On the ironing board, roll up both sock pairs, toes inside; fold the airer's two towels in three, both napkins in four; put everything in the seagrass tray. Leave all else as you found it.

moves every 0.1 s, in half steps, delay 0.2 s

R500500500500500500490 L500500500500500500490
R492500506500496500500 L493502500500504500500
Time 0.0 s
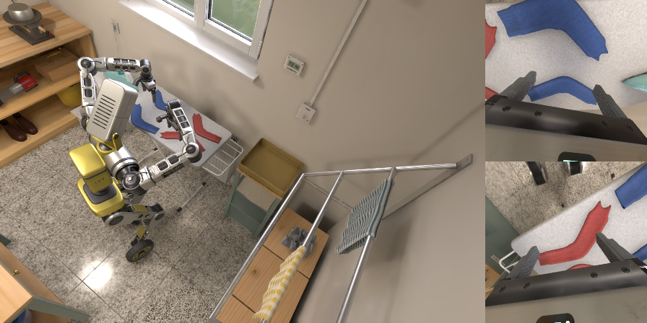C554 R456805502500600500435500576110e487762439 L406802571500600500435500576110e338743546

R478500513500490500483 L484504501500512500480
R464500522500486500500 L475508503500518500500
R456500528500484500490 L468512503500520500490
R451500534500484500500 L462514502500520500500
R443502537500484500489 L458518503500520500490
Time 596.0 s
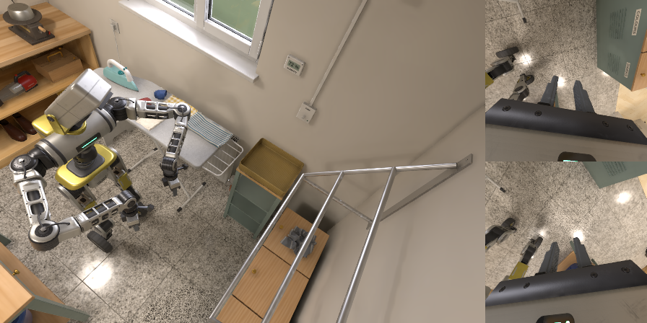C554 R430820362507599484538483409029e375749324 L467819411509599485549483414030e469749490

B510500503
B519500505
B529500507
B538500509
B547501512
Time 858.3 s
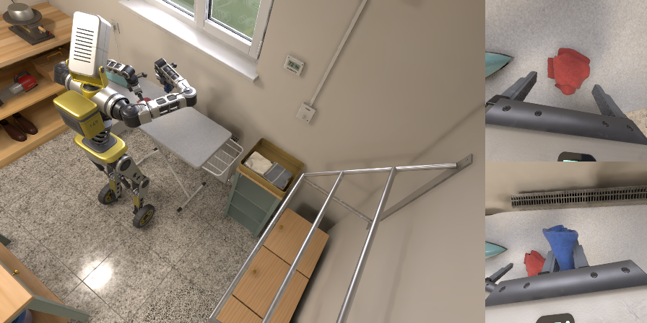C554 R435793587513595528592500460022e473742514 L388820583518598511551500414107e309773599

L505528504
R500500500500500500497 L506538505
R500500500499500498508 L506542505
R500500500499500498497 L506540505
L506534505
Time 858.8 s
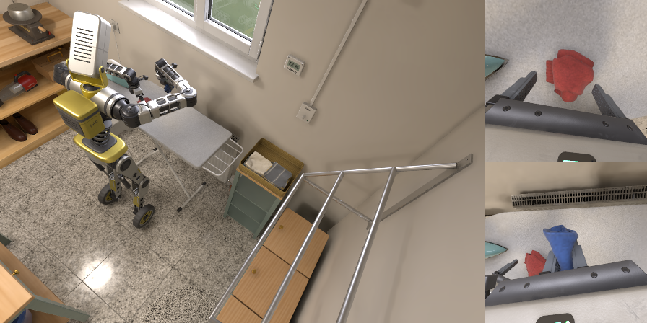C554 R435793587512595529592500460020e474742514 L389826584518598511551500414107e310775598

L505524504
hold
hold
L500500500
hold
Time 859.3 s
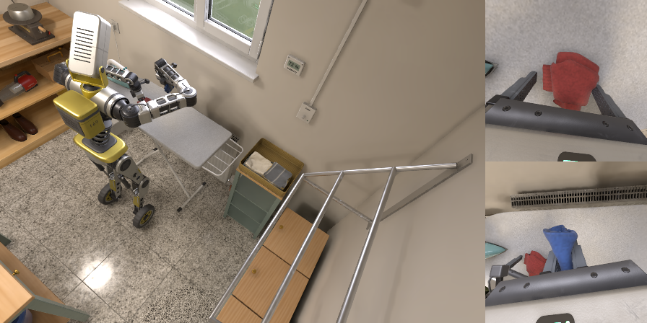C554 R435793587513595528592500460019e473742514 L390833585518598511551500414107e310779597

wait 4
L498500504500500500497
L496500508500500500496
L495500511
L495500511500500500497
L494500509
L494500509500500500497
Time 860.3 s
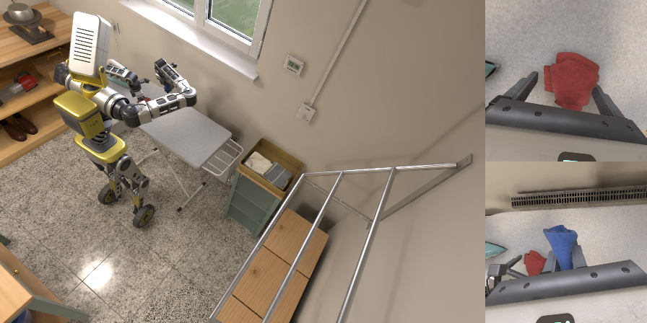C554 R435793587513595528592500460019e473742514 L389833586518598510551500414103e309778597

L494500509
L494500509500500500497
L494500509
L494500509500500500497
L495500511
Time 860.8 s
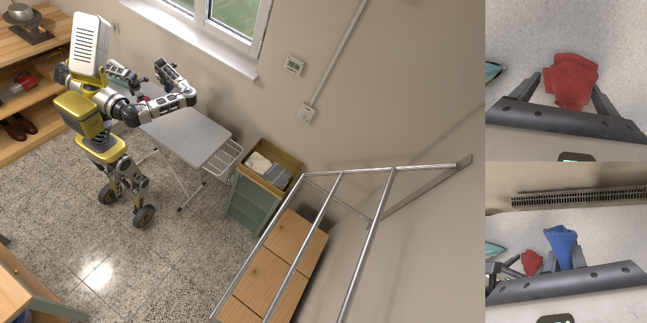C554 R435793587513595528592500460019e473742514 L388833589518598510551500414094e307778597

L496500508500500500497
L496500505
L498500501500500500497
hold
L500500500500500500497
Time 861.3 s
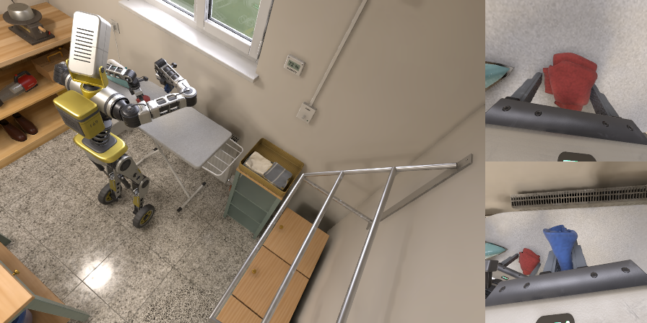C554 R435793587513595528592500460019e473742514 L386833591518598510551500414088e305777597

hold
L500500500500500500497
hold
L500500500500500500497
hold
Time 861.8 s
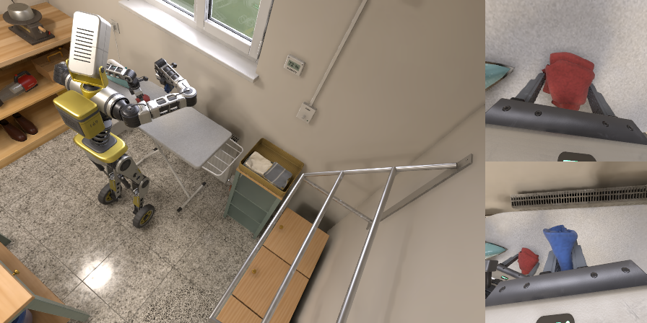C554 R435793587513595528592500460019e473742514 L386833591518598510551500414080e305777597

L500500500500500500497
hold
L500500500500500500497
hold
L500500500500500500497
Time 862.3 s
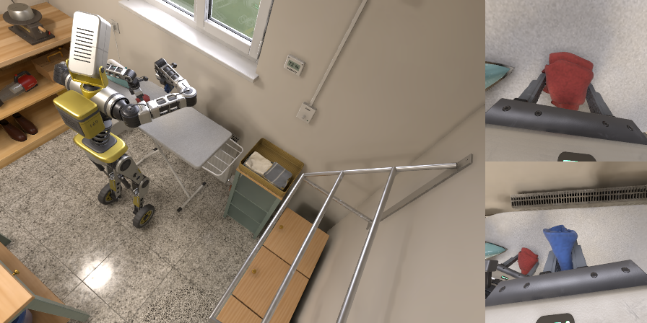C554 R435793587513595528592500460019e473742514 L386833591518598510551500414074e305777597

hold
L500500500500500500497
hold
L500500500500500500497
hold
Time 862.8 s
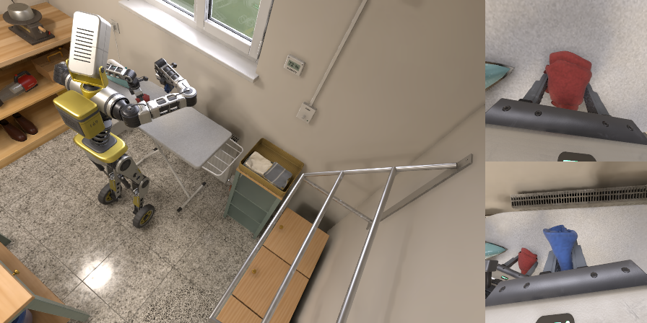C554 R435793587513595528592500460019e473742514 L386833591518598510551500414065e305777597

L500500500500500500497
hold
L500500500500500500497
hold
L500500500500500500497
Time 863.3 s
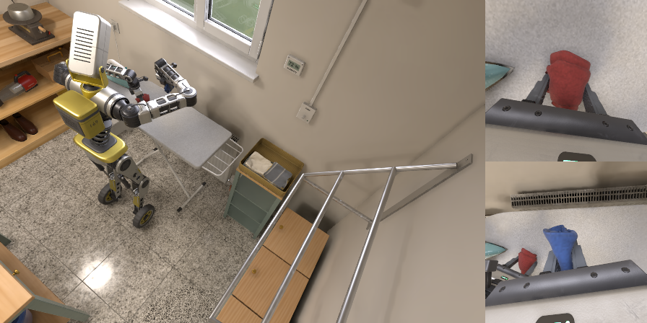C554 R435793587513595528592500460019e473742514 L386833591518598510551500414059e305777597

hold
L500500500500500500497
hold
L500500500500500500497
hold
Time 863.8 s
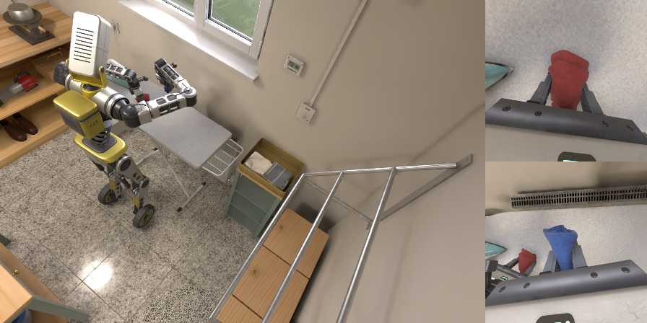C554 R435793587513595528592500460019e473742514 L386833591518598510551500414051e305777597

L500500500500500500497
hold
L500500500500500500497
hold
L500500500500500500497
